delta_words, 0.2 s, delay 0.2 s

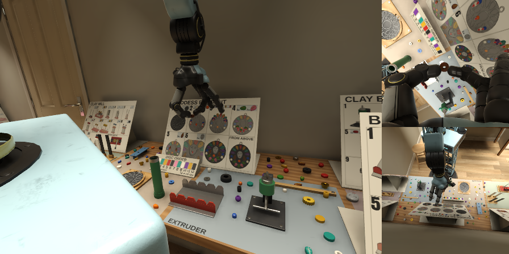R -5 128 638, -2 98 17, 86 -7 51, 12, tips 0 -21 158, 30 114 166, 0 14 160, -30 111 167. Camera 1141, -2 26 97, 100 8 0

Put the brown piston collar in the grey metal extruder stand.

R right 63 down 25 near 87 ccw 11 close 12t500502499i500504497m500497499r500500500
